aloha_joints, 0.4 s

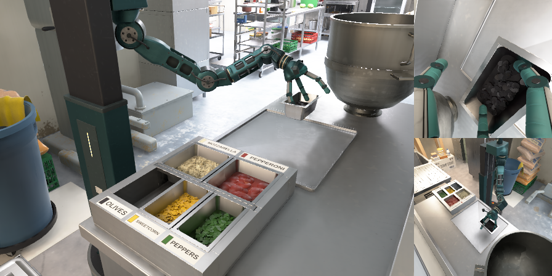R joints 48 51 68 -49 -60 -136, 439 -586 1009, 0 -58 -82, 0 82 -58, 135, tips 0 -81 153, 64 37 156, -63 37 156. Torso joints 618. Base. Camera -736 -982 1446, 71 54 -46, 60 -80 -1
[0.831, 0.886, 1.181, -0.860, -1.042, -2.380, 0.91, 0.000, -0.081, 0.153, 0.064, 0.037, 0.156, -0.063, 0.037, 0.156, 0.618, 0.000, 0.000, 0.000]

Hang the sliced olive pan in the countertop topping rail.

[0.847, 0.733, 1.657, -0.742, -1.263, -2.645, 1.00, 0.000, -0.081, 0.153, 0.092, 0.053, 0.141, -0.092, 0.054, 0.140, 0.618, 0.000, 0.000, 0.000]
